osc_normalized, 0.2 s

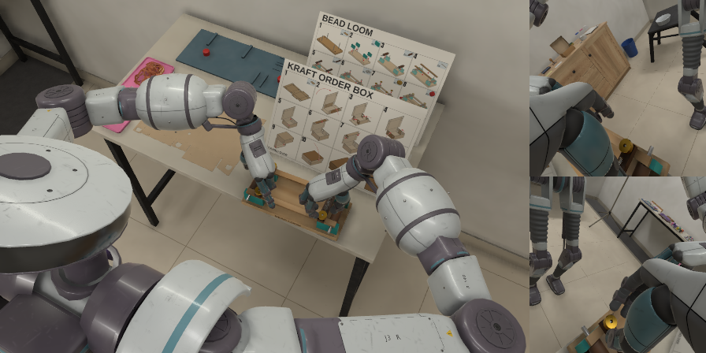R 546 -205 920, 0 0 -100, -47 88 0, 29, tips 22 34 153, 34 83 155, 9 83 154. L 537 -13 920, 0 0 -100, 55 83 0, 85, tips 21 14 152, 22 -129 153, 8 -54 93. Base. Camera -41 -398 2068, 45 28 -85, 47 -88 -5

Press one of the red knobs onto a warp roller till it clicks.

[0.000, 0.000, 0.000, 0.000, 0.000, 0.000, 0.22, -0.004, -0.126, 0.013, -0.025, 0.137, 0.013, -0.006, -0.122, -0.127, 0.000, 0.000, 0.000, 0.000, 0.000, 0.000, -0.43, 0.000, 0.000, 0.000, 0.000, 0.000, 0.000, 0.000, 0.000, 0.000, 0.000, 0.000, 0.000]
